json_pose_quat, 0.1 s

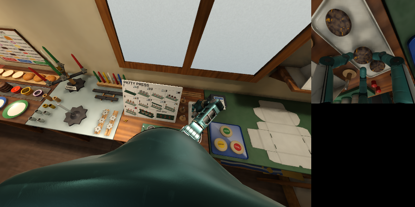R 494 -241 37, -10 7 -99, -91 -41 6, 45, tips 0 -35 152, 29 17 152, -21 12 149. Base. Camera 98 10 797, 50 9 -86, 17 -99 0
{"arm": {"position": [0.494, -0.241, 0.037], "rotation": [0.002, -0.836, 0.545, 0.060], "gripper": 0.045, "thumb": [0.000, -0.035, 0.152], "index": [0.029, 0.017, 0.152], "middle": [-0.021, 0.012, 0.149]}, "base": [0.000, 0.000, 0.000]}

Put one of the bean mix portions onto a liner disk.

{"arm": {"position": [0.469, -0.218, 0.065], "rotation": [0.003, -0.827, 0.559, 0.060], "gripper": 0.030, "thumb": [0.000, -0.026, 0.150], "index": [0.018, 0.011, 0.149], "middle": [-0.020, 0.011, 0.149]}}
